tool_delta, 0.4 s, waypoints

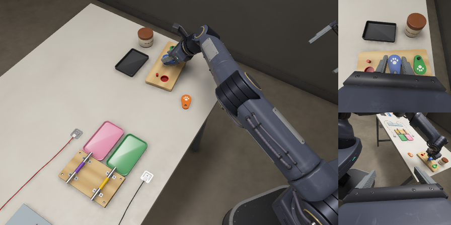R 509 607 594, -76 53 -38, -58 -29 76, 110. L 13 793 754, -59 74 33, 51 2 86, 39. Camera 851, 2 85 52, 100 -2 0

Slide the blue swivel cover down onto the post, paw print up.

R500500500 L500499503500500500491
